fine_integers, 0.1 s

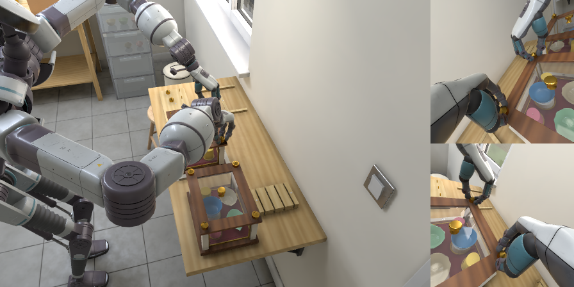R 750 -115 165, 0 0 -100, 81 59 0, 14, tips 22 39 153, 34 72 155, 9 75 155. L 749 120 168, 0 1 -100, -83 56 1, 12, tips 20 -43 152, 34 -79 155, 8 -71 155. Base. Camera 473 -1040 1067, 19 69 -70, 97 -25 1
75049,-11459,16531,14236,27992,10,1386,2201,3938,15265,3407,7212,15454,868,7516,15481,74854,11960,16759,-14757,27654,158,1155,1990,-4286,15238,3415,-7857,15481,847,-7106,15451,0,0,0

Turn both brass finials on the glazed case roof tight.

75004,-11573,16553,16969,26424,8,22,2191,5136,14966,3276,6651,15272,868,6724,15084,74569,11711,16758,-11699,29201,138,0,2216,-5370,14904,3260,-6879,15191,842,-6509,15206,4,-14,-6
